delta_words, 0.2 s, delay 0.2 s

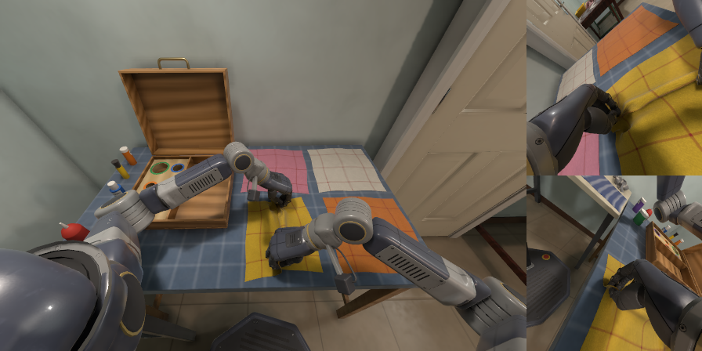R 53 519 177, -2 100 1, -100 -2 4, 0, tips 17 50 120, 23 62 125, 5 58 124, -13 54 122, -28 56 109. L 52 520 370, 1 100 0, -99 1 -13, 0, tips 15 -55 116, 22 -56 124, 5 -43 117, -13 -63 122, -28 -65 109. Base. Head 14 46. Camera 534, 0 72 69, 100 0 0

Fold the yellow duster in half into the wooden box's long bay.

R right 0 open 1t502521486i497479491m500492496r500500500l500500500 L right 0 open 22t501524508i497484503m499480509r500500500l500500500 B500500500
